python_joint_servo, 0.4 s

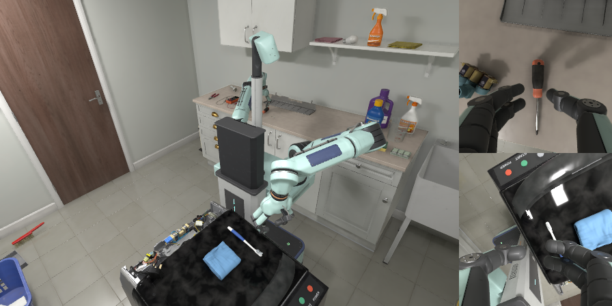R joints -69 -33 98 105 17 93 -23, -387 -348 1091, 0 16 -99, -87 49 8, 31, tips 0 -28 159, 15 26 160, -15 25 160. L joints 19 58 -11 34 -30 77 59, 794 573 981, 25 9 -96, 24 -97 -3, 40, tips 0 32 177, 15 -30 179, -15 -31 178. Torso joints 541. Camera -961 -733 1869, 59 60 -54, 69 -73 -6
right.servo_j([-1.197, -0.579, 1.717, 1.825, 0.299, 1.622, -0.404])
right.gripper.move(0.031)
right.move_thumb(0.000, -0.028, 0.159)
right.move_index(0.015, 0.026, 0.160)
right.move_middle(-0.015, 0.025, 0.160)
left.servo_j([0.331, 1.020, -0.184, 0.586, -0.528, 1.336, 1.024])
left.gripper.move(0.040)
left.move_thumb(0.000, 0.032, 0.177)
left.move_index(0.015, -0.030, 0.179)
left.move_middle(-0.015, -0.031, 0.178)
torso.move(0.541)

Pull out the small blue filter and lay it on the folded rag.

right.servo_j([-1.194, -0.580, 1.719, 1.822, 0.299, 1.624, -0.404])
right.gripper.move(0.030)
right.move_thumb(0.000, -0.027, 0.159)
left.servo_j([0.322, 0.983, -0.189, 0.624, -0.531, 1.340, 1.024])
